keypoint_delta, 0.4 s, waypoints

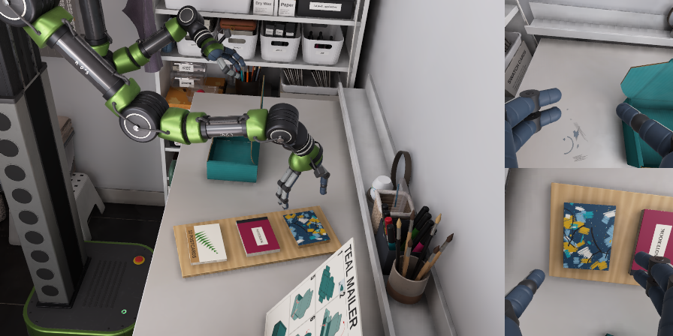R 172 816 997, 5 99 -9, -90 0 -44, 105, tips 0 -61 145, 12 60 147, -12 61 147. L -9 720 1526, 78 62 -7, -8 0 -100, 60, tips 0 39 138, 12 -38 139, -12 -38 138. Base. Camera 923, 3 59 81, 100 -5 0

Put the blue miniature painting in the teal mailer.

R521530475499501504476500538t500500500i500500499m500501500 L499500499501500505501500496t500500500i500500500m500500500 B500500500
